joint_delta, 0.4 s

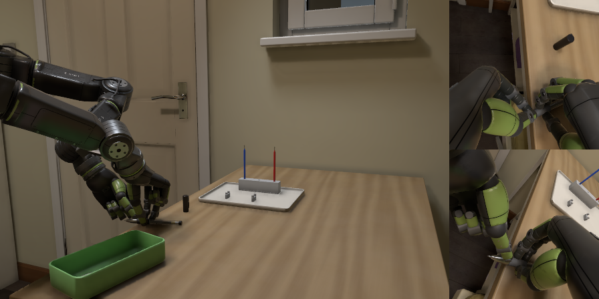R joints 85 1 -117 59 -52 33 137, 521 111 14, 0 1 -100, 17 98 1, 6, tips 12 35 124, 24 54 123, 7 58 125, -10 43 56, -22 42 51. L joints 74 36 -110 114 27 -76 -150, 487 116 13, 68 -48 -55, -8 -79 61, 0, tips 20 -41 124, 17 -49 124, 6 -44 65, -10 -42 58, -22 -41 53. Torso joints 368. Base. Camera 929 -666 317, -27 95 -17, 96 27 -2

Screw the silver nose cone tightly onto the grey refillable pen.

R487496500487500502491494t507530487i498491496m498484493r500500500l500500500 L511423474461525393469500t501468482i506526483m500499499r500499499l500500499
